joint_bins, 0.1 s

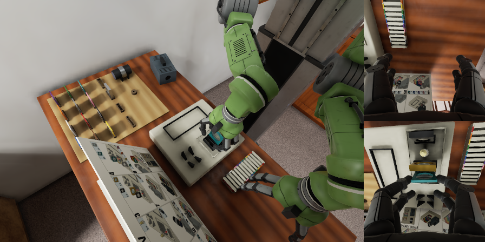R joints -49 -15 52 56 38 -122 0, 340 68 116, -1 -12 -99, -1 99 -12, 47, tips 18 -32 147, 18 32 147, -18 28 146, -18 -29 147. L joints 20 -17 29 97 53 -139 -56, 383 306 151, 0 0 -100, -1 100 0, 126, tips 18 74 147, 18 -74 147, -18 -74 147, -18 74 147. Torso joints 813. Base. Camera 628 192 623, -39 -38 -83, -78 63 8

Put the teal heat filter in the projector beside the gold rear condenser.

127 129 127 127 128 129 128 64 128 128 128 128 128 128 128 128 128 128 128 128 128 128 128 128 128 128 128 255 128 128 128 128 128 128 128 128 128 128 128 128 128 128 128 128
